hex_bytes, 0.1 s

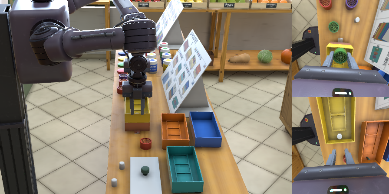R -21 733 1320, 0 100 1, 100 -1 5, 27. L -27 723 1528, 0 100 0, 100 0 4, 42. Base. Camera 840, 1 45 89, 100 -2 0

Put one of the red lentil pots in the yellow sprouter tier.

6F98618878008008007377CE7F5804800800800B4E800800800
